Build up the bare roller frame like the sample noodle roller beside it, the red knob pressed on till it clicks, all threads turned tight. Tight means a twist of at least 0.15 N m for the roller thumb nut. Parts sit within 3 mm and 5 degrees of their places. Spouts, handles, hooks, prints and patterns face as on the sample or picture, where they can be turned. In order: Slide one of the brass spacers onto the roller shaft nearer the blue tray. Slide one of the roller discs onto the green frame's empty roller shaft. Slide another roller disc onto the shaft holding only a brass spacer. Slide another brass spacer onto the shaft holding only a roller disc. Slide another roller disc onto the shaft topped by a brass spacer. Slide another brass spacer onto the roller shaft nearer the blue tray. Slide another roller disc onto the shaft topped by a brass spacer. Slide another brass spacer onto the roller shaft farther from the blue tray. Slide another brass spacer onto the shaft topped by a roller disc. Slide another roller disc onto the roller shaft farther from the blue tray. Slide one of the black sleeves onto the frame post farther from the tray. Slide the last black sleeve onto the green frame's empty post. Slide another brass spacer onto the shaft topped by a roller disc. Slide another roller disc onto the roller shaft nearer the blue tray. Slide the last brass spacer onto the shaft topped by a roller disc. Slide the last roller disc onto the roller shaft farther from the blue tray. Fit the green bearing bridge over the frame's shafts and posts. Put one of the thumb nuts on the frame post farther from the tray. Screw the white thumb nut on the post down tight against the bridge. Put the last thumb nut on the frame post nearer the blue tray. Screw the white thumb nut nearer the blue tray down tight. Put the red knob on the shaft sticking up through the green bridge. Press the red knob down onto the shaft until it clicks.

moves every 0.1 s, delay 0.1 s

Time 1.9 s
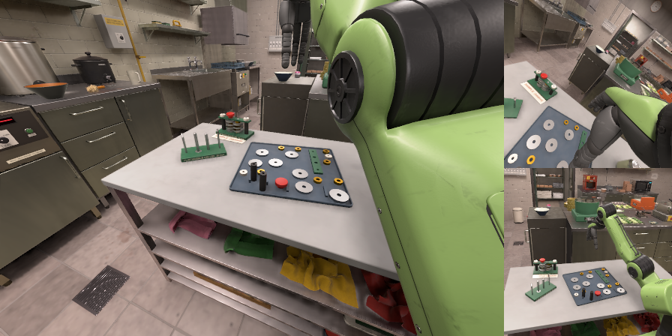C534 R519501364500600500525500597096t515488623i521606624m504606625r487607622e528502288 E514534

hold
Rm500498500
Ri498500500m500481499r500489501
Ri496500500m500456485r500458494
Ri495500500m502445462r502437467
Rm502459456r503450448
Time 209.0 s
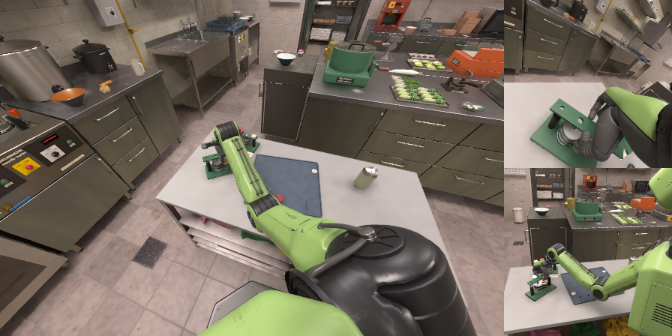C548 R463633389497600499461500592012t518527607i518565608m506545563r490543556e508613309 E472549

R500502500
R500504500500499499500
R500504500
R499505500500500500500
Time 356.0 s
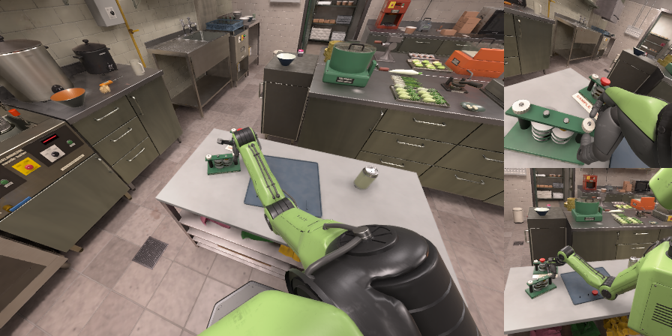C548 R479638395478598501504500600020t516522607i517571607m507543574r490540566e521617308 E472549

hold
R499500500500494496500
R499500500500489491500
R499500500500485489500
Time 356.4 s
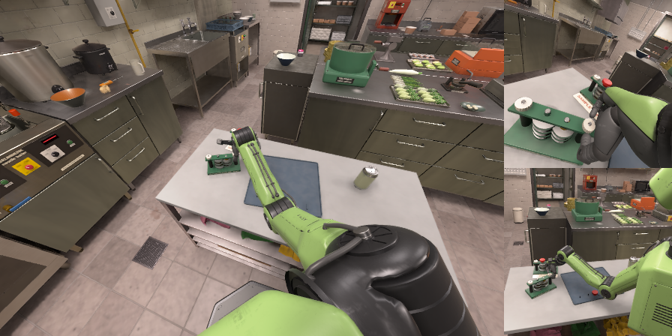C548 R479638395485599500496500600020t516522607i517571607m507543574r490540566e520616309 E472549

R499499500501483488500
R499500500502483488500
R499500500503482488500
R498499500504482489500
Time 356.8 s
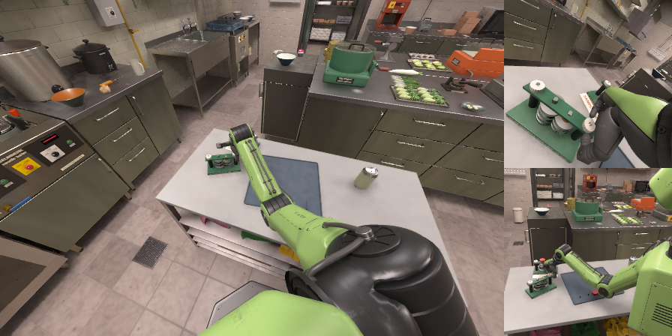C548 R479638395503600501470500596020t516522607i517571607m507543574r490540566e518615311 E472549

R498499499504483489500
R499500499505483489500
R499500500506483490500t501504499i500496500
R499500499506484491500t501505499i500495500
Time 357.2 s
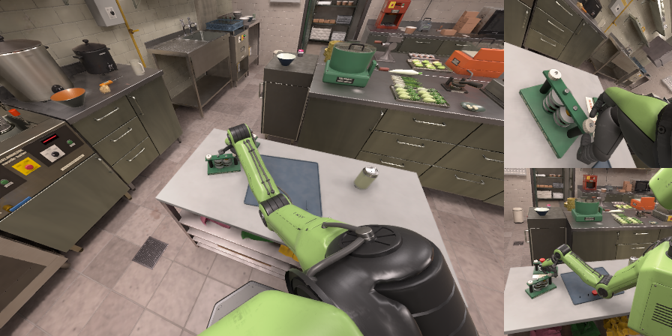C548 R479638395518598511447500585019t516523607i517571607m507543574r490540566e517615310 E472549

R499500499506487492500i500495500
R499500499503492495500i501495500
Rt500501500i500495500
R500500500500500500500t500502500i500495500
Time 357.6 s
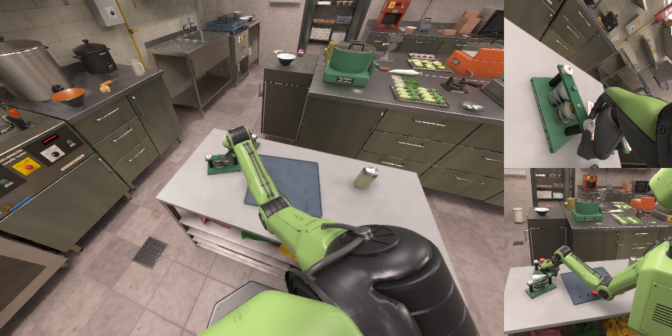C548 R479638395524595519436500577011t517528606i518564608m507543574r490540566e517616309 E472549

Rt500503501i500501500
Rt500504501i500501500
R500500500500501501500t500503499i501495498
R500500501498504503500t502511494i503485493m500500497r500501498
R500500501497508504500t502515492i504482491r500500497
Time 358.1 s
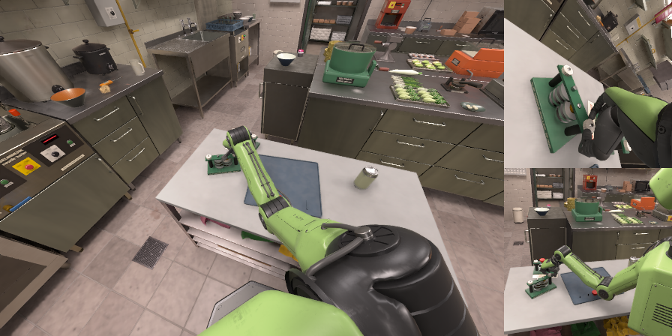C548 R479638395522596518438500579009t517530607i518563608m507543574r490540565e517616309 E472549

R501500500496510506500m500500497r500500497
R500501499495512507500t501515493i500485492m500500497r500500497
R500501499494515509500t502517491i495485491m500500497r500500497
R501501500495517510500t503519490i495483490m500500497r500500497
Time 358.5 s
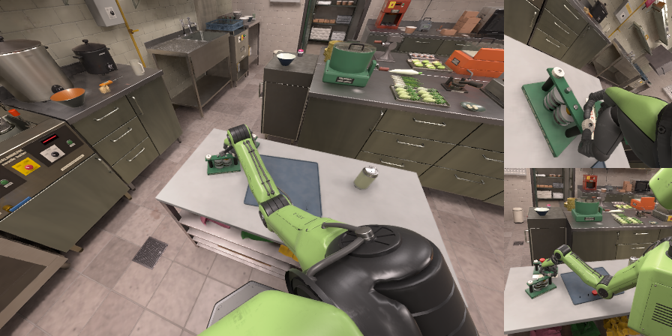C548 R479638395515598509451500587007t515530607i525562608m507543570r490540562e517615310 E472549

R504500502496518511500t506521488i500479487m500500497r500501497
R507500502496519511500t507523486i505478485m500500497r500501497
R507500501497519511500m500500497
R506500501497518511500m500500497r500501498
